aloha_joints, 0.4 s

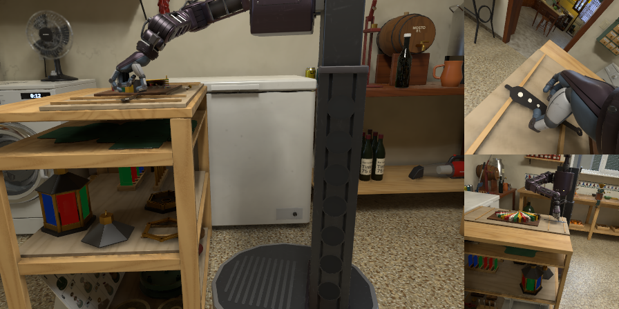R joints 78 17 -103 108 36 -66 93, 458 99 865, -5 17 -99, 96 28 0, 24, tips 14 14 90, 13 65 92, 5 36 63, -8 34 55, -18 33 50. Torso joints 654. Base. Camera -64 953 944, 25 -93 -27, -97 -25 -2
[1.368, 0.290, -1.790, 1.884, 0.634, -1.151, 1.630, 0.30, 0.014, 0.014, 0.090, 0.013, 0.065, 0.092, 0.005, 0.036, 0.063, -0.008, 0.034, 0.055, -0.018, 0.033, 0.050, 0.654, 0.000, 0.000, 0.000]

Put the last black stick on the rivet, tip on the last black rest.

[1.349, 0.293, -1.799, 1.869, 0.614, -1.129, 1.623, 0.22, 0.014, 0.018, 0.090, 0.013, 0.060, 0.092, 0.005, 0.036, 0.062, -0.008, 0.034, 0.055, -0.018, 0.033, 0.049, 0.654, 0.000, 0.000, 0.000]
